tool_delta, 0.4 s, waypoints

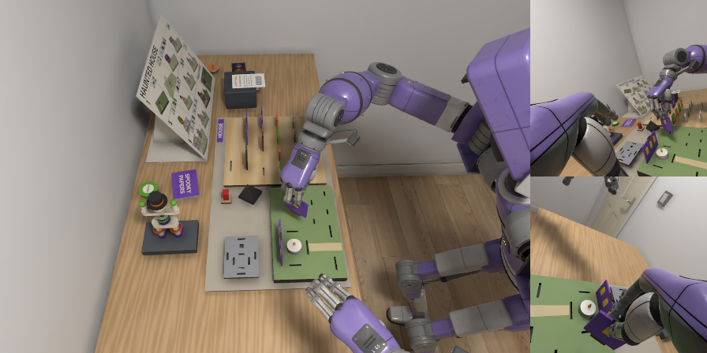R 80 747 525, -4 100 -5, -56 -6 -83, 0, tips 15 39 124, 23 54 125, 6 53 126, -11 43 56. L 141 657 231, -10 82 57, 68 47 -56, 96, tips 15 12 123, 21 -106 124, 4 -106 125, -13 -107 122. Base. Camera 887, 0 78 62, 100 0 0

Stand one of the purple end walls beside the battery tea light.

R569564512500504450500t501512495i500494498m500493497r500500500 L500500500 B500500500
